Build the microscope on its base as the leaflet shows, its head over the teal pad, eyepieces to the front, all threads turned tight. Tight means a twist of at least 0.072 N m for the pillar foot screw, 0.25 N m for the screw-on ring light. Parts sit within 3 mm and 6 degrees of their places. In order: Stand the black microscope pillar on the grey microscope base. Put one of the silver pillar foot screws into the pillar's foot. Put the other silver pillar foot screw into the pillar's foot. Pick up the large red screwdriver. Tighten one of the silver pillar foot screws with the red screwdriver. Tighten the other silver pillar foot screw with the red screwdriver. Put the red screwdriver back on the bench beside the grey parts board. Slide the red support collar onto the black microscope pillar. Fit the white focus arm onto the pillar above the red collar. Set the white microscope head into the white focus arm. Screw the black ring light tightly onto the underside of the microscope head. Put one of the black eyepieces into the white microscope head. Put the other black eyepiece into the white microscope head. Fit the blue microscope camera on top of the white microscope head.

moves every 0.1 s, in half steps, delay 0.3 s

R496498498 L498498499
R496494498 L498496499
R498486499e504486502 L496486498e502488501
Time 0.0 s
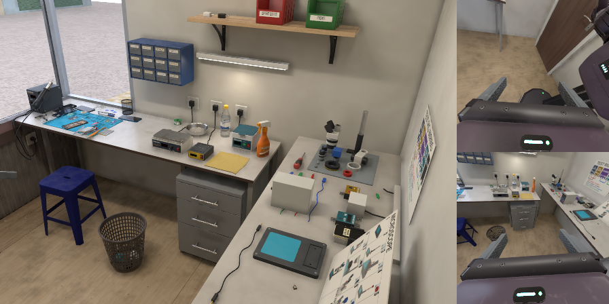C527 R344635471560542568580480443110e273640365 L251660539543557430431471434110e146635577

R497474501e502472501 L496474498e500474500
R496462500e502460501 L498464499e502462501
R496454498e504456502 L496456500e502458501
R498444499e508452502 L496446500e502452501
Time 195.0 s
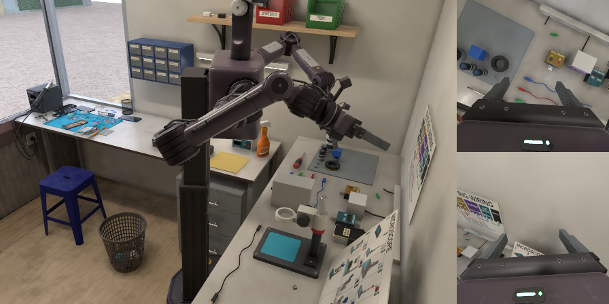C527 R599592454590542491500481402110e471597450 L624671612535594498493500400098e571574674

L514494583499508497500e440530557
L519494606499510497500e427542562
L522496616499512497500
L523496614500514500500
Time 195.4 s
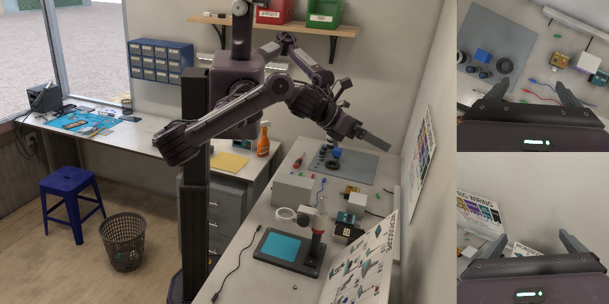C527 R599593454590543491500481402110e471597450 L626670620535593496490500401098e566575679

L522496614502518501500
L522496612500518500500
L522498614500518500500
L522502614502518501500
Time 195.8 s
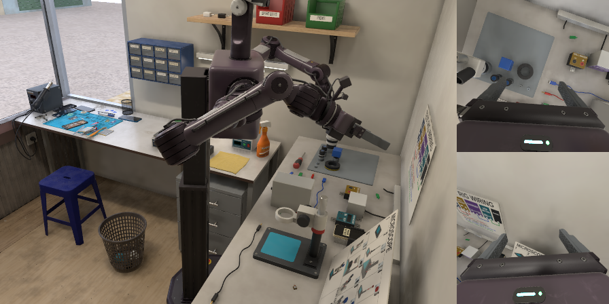C527 R599592454590542491500480402110e471597450 L632669648535593492478500403110e548583692

L519510614502516501500
L518516612502514501500
L518524607502512501500
L520528599502510501500
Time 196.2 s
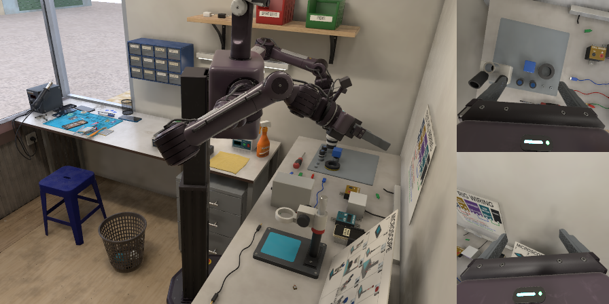C527 R599592454590542491500480402110e471597450 L637670670533594488466500406110e544585693

L514530574502506501500e536518487
L511528546501504498500e527520487
L504520522e517508493
L501506507
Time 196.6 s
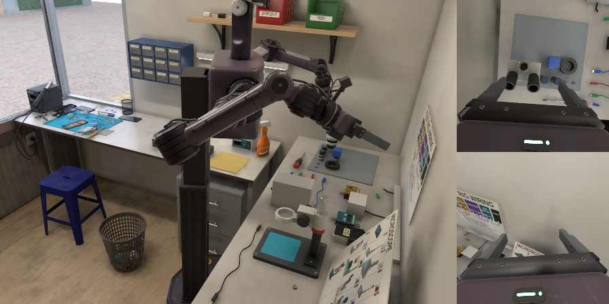C527 R599592454590542491500480402110e471597450 L642676693531594485458500409110e549586692

hold
hold
hold
hold
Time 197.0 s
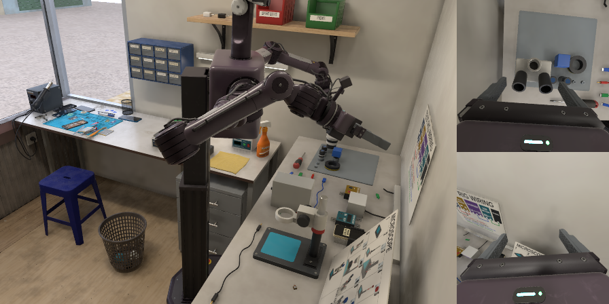C527 R599592454590542491500480402110e471597450 L643679698531594485457500410110e552588690

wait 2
L499498497
L499496497
hold
L496498498
hold
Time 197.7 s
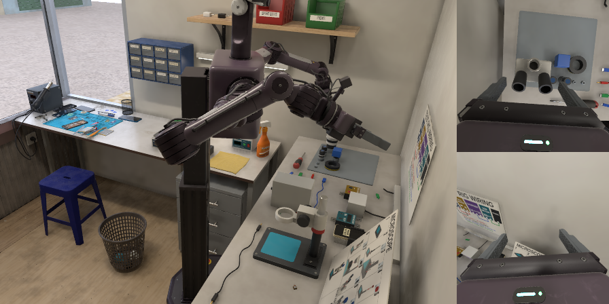C527 R599592454590542491500480402110e471597450 L643679697531594485457500410110e552588690

L498498499
hold
hold
hold
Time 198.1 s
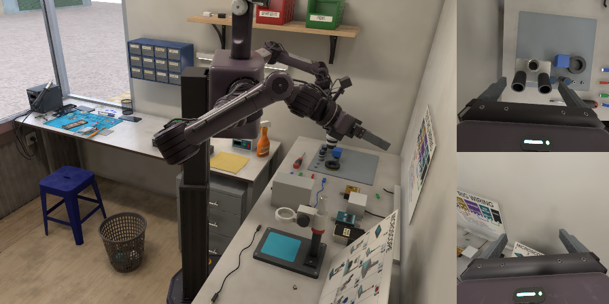C527 R599592454590542491500480402110e471597450 L643679697532594485457500410110e552588690

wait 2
L504520497501500503500
L509540496
L513548491
L515546492
L513546493
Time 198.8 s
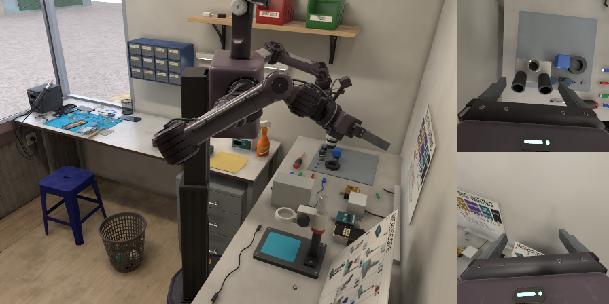C527 R599592454590542491500480402110e471597450 L644682697530594485457500410110e556590688

L511542492
L508532493
L504522496
L501512498
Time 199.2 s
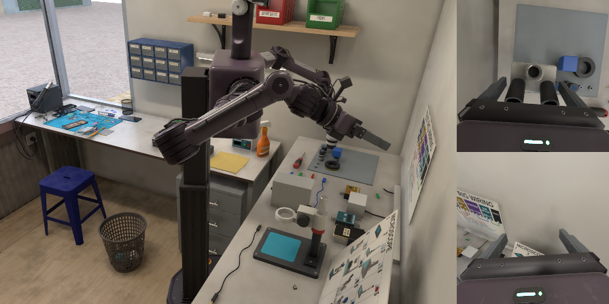C527 R600592454590543491500480402110e471597450 L648692696530594485457500410110e560593685

hold
L498498499
L498496499500500500460
L498496499500500500460
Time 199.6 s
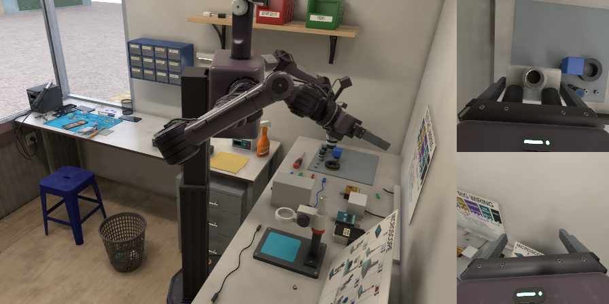C527 R599592454590542491500480402110e471597450 L649698695530594485457500410110e563597683

L498498499501500498460
hold
L496498498500500500460
L498498499500500500490
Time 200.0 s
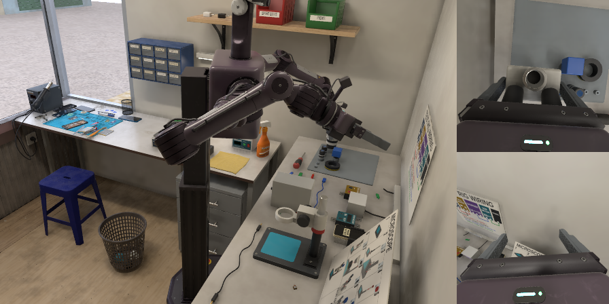C527 R599592454590542491500480402110e471597450 L649698695531594486457500410098e563597683

L496498498500500500490
L496498498500500500490
hold
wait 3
L498482499
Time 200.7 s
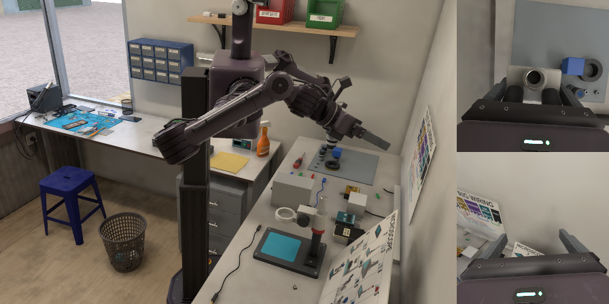C527 R599592454590542491500480402110e471597450 L649698695531594486457500410098e563597683

L497462496
L495438488
L486416475501496498500
L473412451500494500500
L467416432500494500500
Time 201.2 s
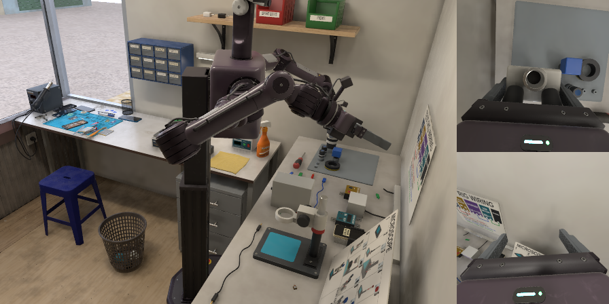C527 R600592455590543491500480402110e471597450 L649694695530594486457500410098e562595684

L464426420499496502500
L466432411499496502500
L464440406500496500500
L465446404498496499500
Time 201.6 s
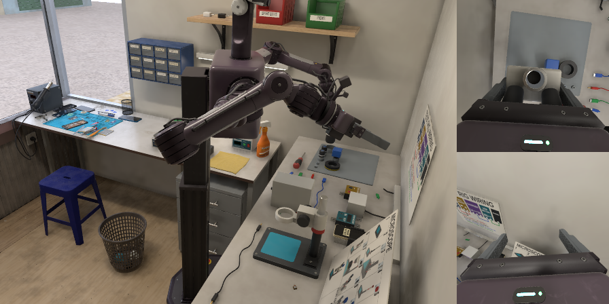C527 R599592455590542491500480402110e471597451 L643678684529595488461501408098e552588690

L465452400498496499500e496490500
L466458398498496499500e507484495
L469464395499496497500
L472470394499494497500
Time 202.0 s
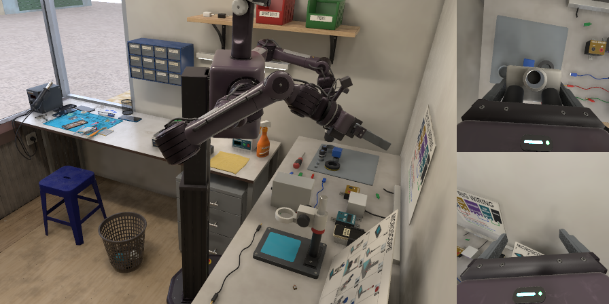C527 R600592455590543491500480402110e471597450 L635667664528595489464500407098e546586693

L475472394499492497500
L475474394499492497500
L477474394497492496500e551478470
L476472396497490496500e558472460
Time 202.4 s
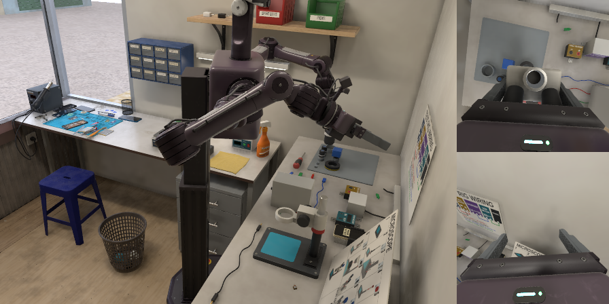C527 R599592454590543491500480402110e471598450 L629661641530595490468500405098e548583692

L476468396499490497500e564472452
L476466401499492497500e563470444
L478468415499494497500
L482472437499496497500
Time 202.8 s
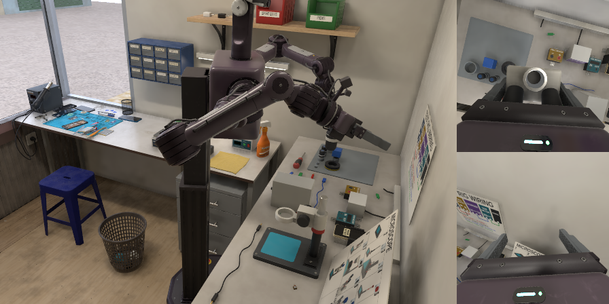C527 R600593454590543491500480402110e471598450 L624657618532594492475500403098e559579685

L487482467
hold
hold
hold
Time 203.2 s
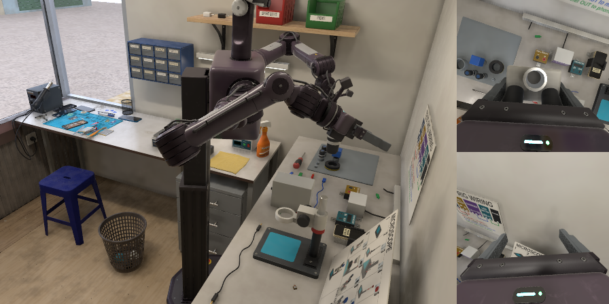C527 R599593454590543491500481402110e471598450 L620652600534594493479501402098e571573674

hold
L496492500
B497498496
B488494484
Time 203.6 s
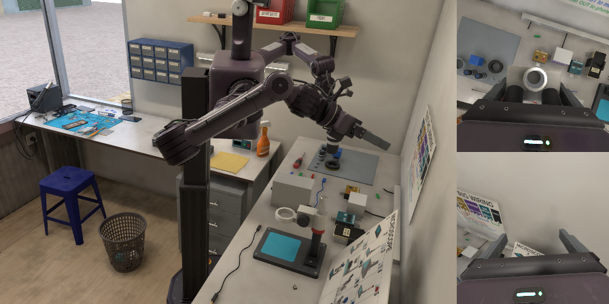C527 R599592454590542491500480402110e471598450 L620652601534594493479500402098e571573673

B476488468
B464482453
B456478443
B451476436
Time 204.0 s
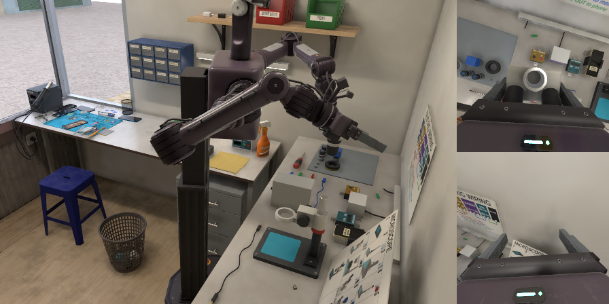C527 R590593448589543486495480402110e460598450 L618653593533594491475500403098e571573667

B450475435
B452477438
B459480446
B468485458
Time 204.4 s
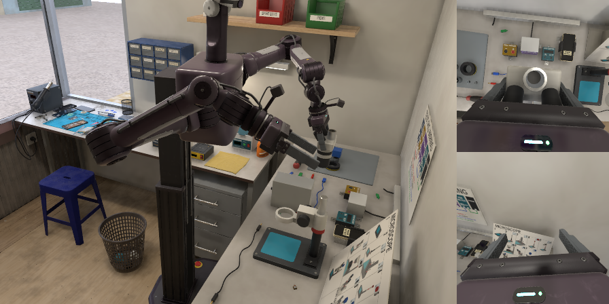C527 R548592425586542472478481404110e428598450 L599651564532594486459501409098e569573649

B480490473
B492496488
hold
hold
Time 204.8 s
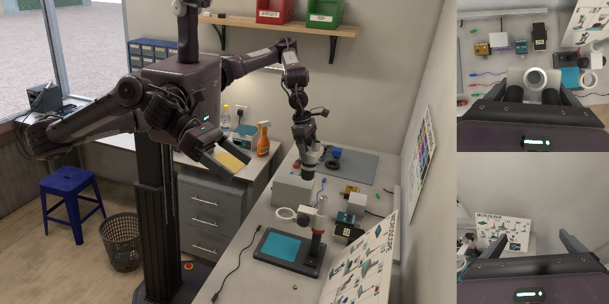C527 R509593412581542460465481408110e391597454 L580651542529594482446501416098e563573629

hold
hold
hold
hold
